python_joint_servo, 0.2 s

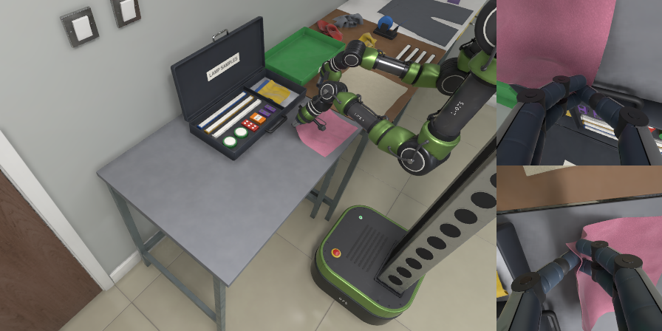R joints -16 4 91 -11 -58 -161, 533 -109 888, -4 0 -100, -100 0 4, 0, tips 0 -7 147, 12 5 149, -12 3 147. L joints -16 -4 96 -26 -71 -67, 529 100 888, 42 -39 -82, 20 92 -34, 0, tips 0 6 145, 12 -1 146, -12 -3 147. Torso joints 757. Base. Camera 115 1000 1761, 37 -52 -77, -77 -63 5
right.servo_j([-0.279, 0.062, 1.583, -0.198, -1.013, -2.814])
right.gripper.move(0.000)
right.move_thumb(0.000, -0.007, 0.147)
right.move_index(0.012, 0.005, 0.149)
right.move_middle(-0.012, 0.003, 0.147)
left.servo_j([-0.283, -0.073, 1.677, -0.445, -1.246, -1.170])
left.gripper.move(0.000)
left.move_thumb(0.000, 0.006, 0.145)
left.move_index(0.012, -0.001, 0.146)
left.move_middle(-0.012, -0.003, 0.147)
torso.move(0.757)
base.move(0.000, 0.000, 0.000)

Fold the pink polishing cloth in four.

right.servo_j([-0.274, 0.087, 1.535, -0.198, -0.985, -2.814])
right.move_thumb(0.000, 0.008, 0.140)
right.move_index(0.012, -0.009, 0.142)
right.move_middle(-0.012, -0.007, 0.142)
left.servo_j([-0.275, -0.045, 1.630, -0.448, -1.225, -1.167])
left.move_thumb(0.000, -0.005, 0.140)
left.move_index(0.012, 0.006, 0.143)
left.move_middle(-0.012, 0.007, 0.143)
